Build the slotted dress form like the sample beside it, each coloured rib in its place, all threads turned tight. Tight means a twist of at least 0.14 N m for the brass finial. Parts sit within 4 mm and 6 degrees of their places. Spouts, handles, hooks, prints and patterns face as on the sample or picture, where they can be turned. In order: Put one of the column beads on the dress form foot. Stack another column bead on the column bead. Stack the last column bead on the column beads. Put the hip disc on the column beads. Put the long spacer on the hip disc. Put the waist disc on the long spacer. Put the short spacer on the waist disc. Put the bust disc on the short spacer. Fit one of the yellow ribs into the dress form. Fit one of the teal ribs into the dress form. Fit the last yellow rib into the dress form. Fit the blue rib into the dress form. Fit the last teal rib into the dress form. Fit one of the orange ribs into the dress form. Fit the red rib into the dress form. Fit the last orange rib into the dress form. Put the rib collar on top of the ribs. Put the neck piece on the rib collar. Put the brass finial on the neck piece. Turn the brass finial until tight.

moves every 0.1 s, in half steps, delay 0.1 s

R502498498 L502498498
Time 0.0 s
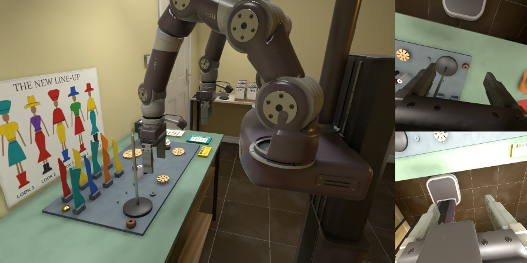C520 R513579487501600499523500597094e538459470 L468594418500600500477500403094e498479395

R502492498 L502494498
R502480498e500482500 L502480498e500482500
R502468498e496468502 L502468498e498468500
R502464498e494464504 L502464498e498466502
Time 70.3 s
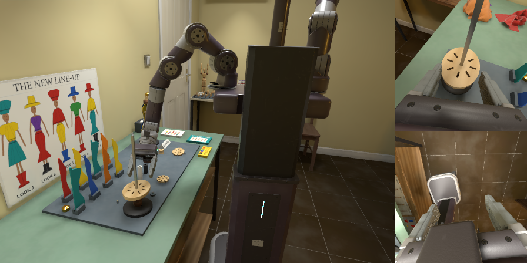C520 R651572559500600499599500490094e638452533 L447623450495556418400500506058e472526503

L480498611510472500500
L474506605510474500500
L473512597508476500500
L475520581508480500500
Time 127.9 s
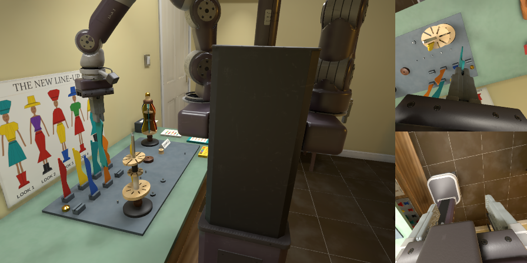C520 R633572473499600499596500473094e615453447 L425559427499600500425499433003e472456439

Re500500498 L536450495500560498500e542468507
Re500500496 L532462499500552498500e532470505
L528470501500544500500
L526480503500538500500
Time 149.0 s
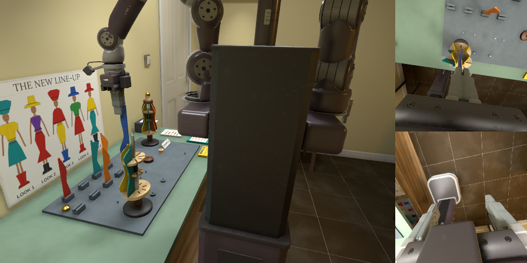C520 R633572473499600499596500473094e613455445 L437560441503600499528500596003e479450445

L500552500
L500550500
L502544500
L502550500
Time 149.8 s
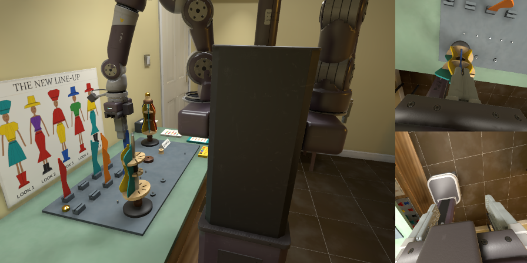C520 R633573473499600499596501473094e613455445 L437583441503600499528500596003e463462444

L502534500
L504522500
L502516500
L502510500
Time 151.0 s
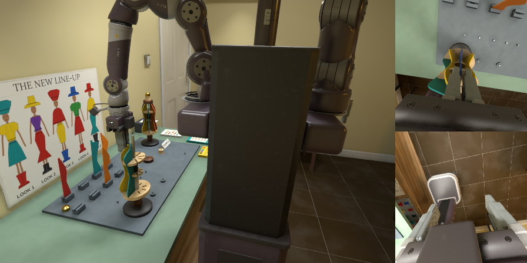C520 R633572473499600499596500473094e613455445 L437592440502600499527501596010e456469443

L500440502
L494446510500508500500
L483464519500516498500
L469486535500528498500
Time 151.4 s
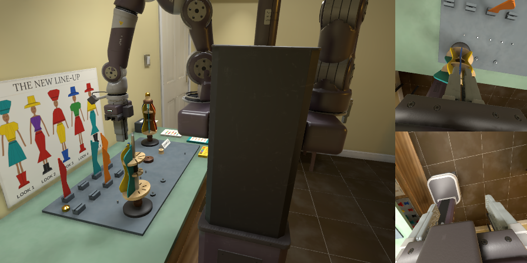C520 R633573473499600499596500473094e613455445 L436582441502600499529501596010e463462444

L454502548500538500500
L438510564500550500500
L425516577502562500522
L421520587504568500500
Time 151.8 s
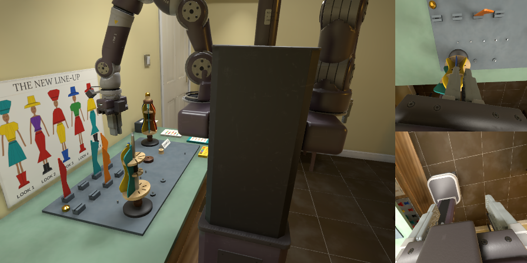C520 R633572473499600499596501473094e613455445 L426581451502600497554501584010e459464450

L419522589504570502500
L419524589504572502500
L419528589504572502500
L423530583504568502500
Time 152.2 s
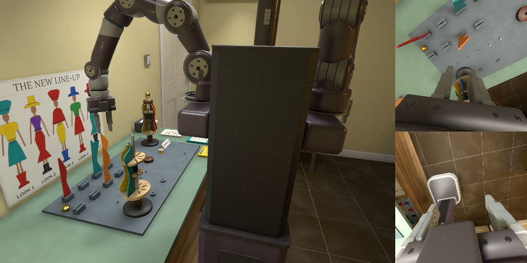C520 R633572473499600499596501473094e613455445 L409586469501600498588500547032e449473461

L429532576504564502500
L440532566502556502500
L450532554502546502500
L462530543502538502500
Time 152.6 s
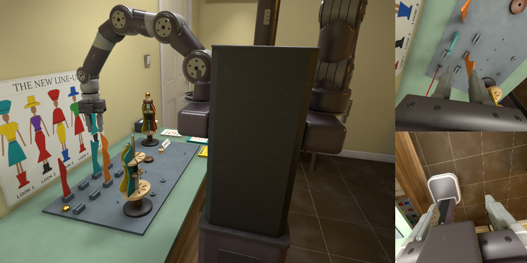C520 R633572473499600499596500473094e613455445 L393592485501600498600499503032e440487470

L471532531504534500500
L481530519502526500500
L490524510502518502500
L498514502
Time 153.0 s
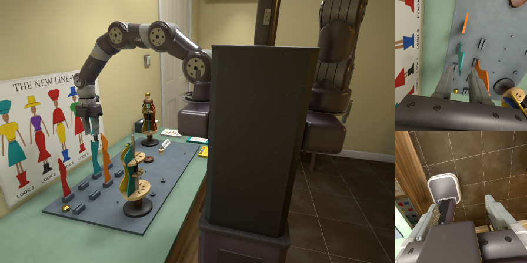C520 R633572473499600499596500473094e614455445 L387599493501600499598499478032e436498474

hold
hold
hold
L500508500500502500500
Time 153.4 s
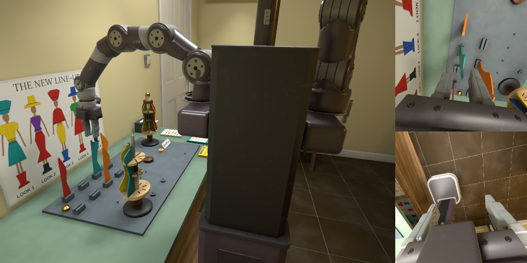C520 R633573473499600499596500473094e614455445 L386601493500600499597500474032e436500474

L498518502
L498530502
L500534500
L500532498
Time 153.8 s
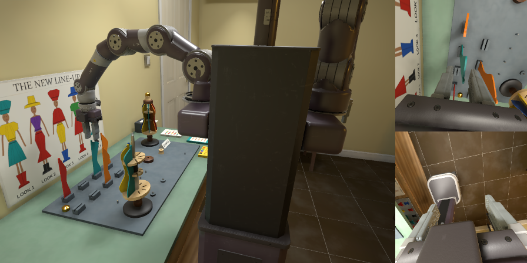C520 R633572473499600499596500473094e614455445 L386605494500600499596499473032e435504475

L502522498502500500468
L502510498
hold
hold
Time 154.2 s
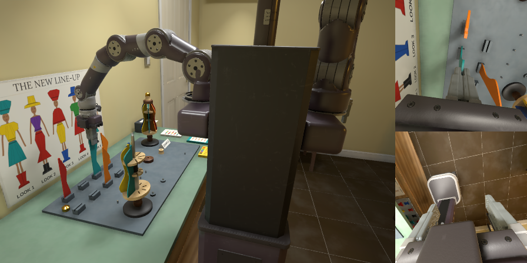C520 R633572473499600499596500473094e614455445 L385610494500600500596500473003e434508475

L502500500
hold
hold
hold
L502488500
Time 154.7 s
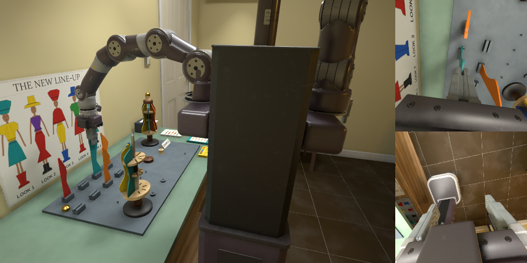C520 R633573473499600499596500473094e614455445 L385610494500600500596500473003e434508475

L504474500
L510456498
L524444497
L548438496
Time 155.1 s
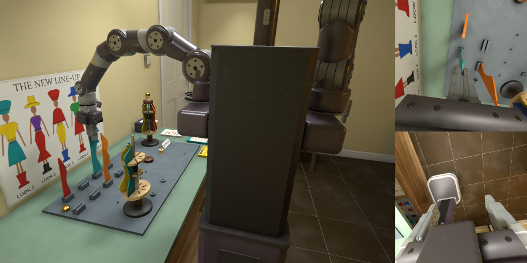C520 R633572473499600499596500473094e614455445 L387604494500600500596500473003e435503475

L568438494
L582436489
L589436481
L589436473498502498500
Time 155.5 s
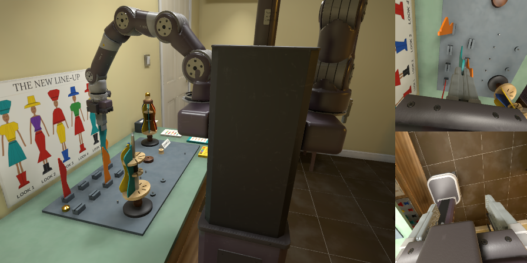C520 R633573473499600499596500473094e614455445 L401591492499600501596501473003e443486474

L585434469
L581434463
L578434457500500498500
L574432449
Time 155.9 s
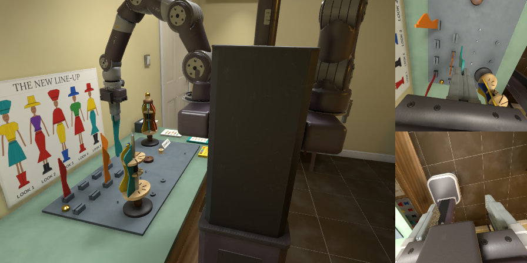C520 R633573473499600499596500473094e613455445 L418578486499600500596501472003e456468469

L572430443
L568430434
L563430428
L555436428
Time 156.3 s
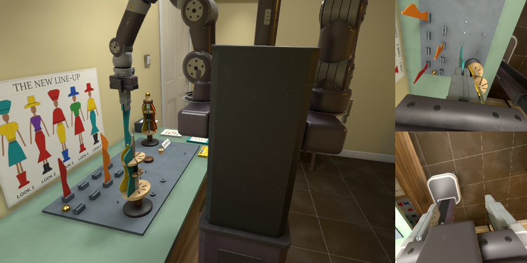C520 R633573473499600499596500473094e613455445 L433563473499600501596502472003e473454459

Re500500498 L549446430e565460460
L540458431
L532468433
L530478435
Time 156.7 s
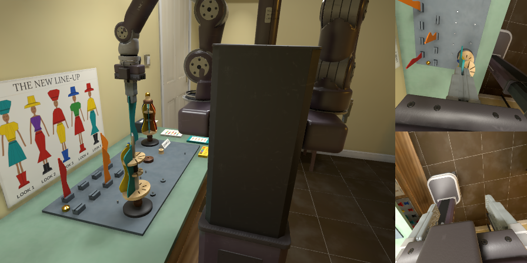C520 R633573473499600499596500473094e613455445 L443553459499600501596501472003e488446450

L528486439
L522494451
L513500466
L505502484
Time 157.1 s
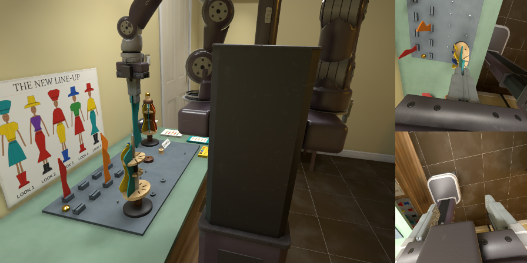C520 R633573473499600499596500473094e613455445 L448551447499600501596501473003e496444447

hold
hold
hold
Re492508492 L502506500e506514500
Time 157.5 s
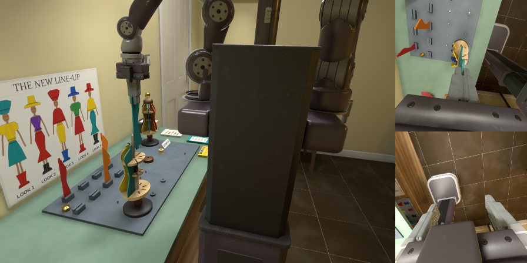C520 R633573473499600499596500473094e613455445 L449551446500600500596500472003e496444447

L504514500e498514500
L504518502e488506502
L502518504e480500501
L502518502e484504501
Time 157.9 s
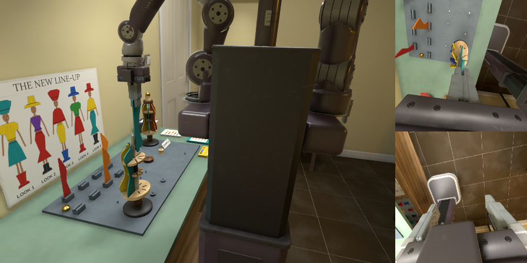C520 R633572473499600499596501473094e613456444 L449554447500600500596500473003e496446447

L500516500
L502522500500504500500
L502530500
L502544500500504500500
